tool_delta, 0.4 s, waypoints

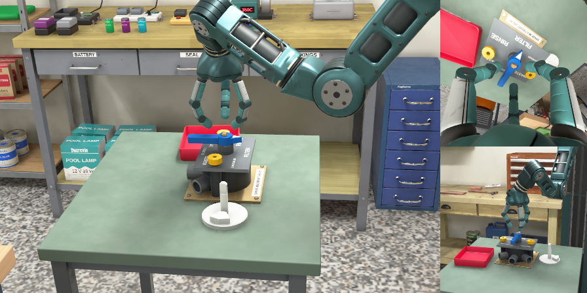R -14 469 1130, 0 100 0, -15 0 -99, 47, tips 0 -32 153, 28 16 152, -27 16 152. Base. Camera 1485, -2 43 90, 100 4 0

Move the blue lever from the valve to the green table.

R504501504500500500501t500500500i500500500m500501500
